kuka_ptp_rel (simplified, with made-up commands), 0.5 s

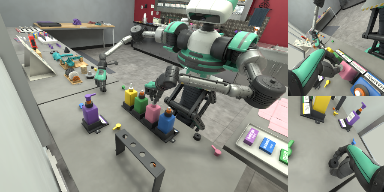R joints 87 79 -111 77 138 -45 -79, 460 -459 23, 0 0 -100, 65 76 0, 39, tips 15 19 125, 24 74 126, 7 74 125, -10 40 66, -21 39 59. L joints 79 37 -76 93 114 -72 -61, 437 16 170, -4 -8 -100, 35 93 -9, 7, tips 14 -36 125, 24 -59 126, 6 -58 125, -10 -42 58, -22 -41 53. Torso joints 270. Base. Camera 901 392 561, -61 -59 -53, -73 68 8

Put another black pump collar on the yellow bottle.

R: PTP_REL {A1 -0.38, A2 -0.21, A3 0.09, A4 -0.34, A5 0.34, A6 0.08, A7 -0.38}
R: GRIP(15.8)
R: SET_thumb({thumb_x 0.0, thumb_y 1.5, thumb_z -0.8})
R: SET_index({index_x 0.1, index_y -3.5, index_z 0.2})
R: SET_middle({middle_x 0.0, middle_y -4.9, middle_z 0.1})
L: PTP_REL {A1 3.24, A2 0.12, A3 1.00, A4 0.60, A5 2.06, A6 -2.06, A7 2.29}
L: GRIP(22.9)
L: SET_thumb({thumb_x 0.9, thumb_y 7.5, thumb_z -1.0})
L: SET_index({index_x -0.1, index_y -5.8, index_z 0.0})
L: SET_middle({middle_x 0.0, middle_y -6.1, middle_z 0.1})
L: SET_ring({ring_x 0.1, ring_y 2.0, ring_z 6.2})
L: SET_little({little_x -0.3, little_y 2.1, little_z 3.0})
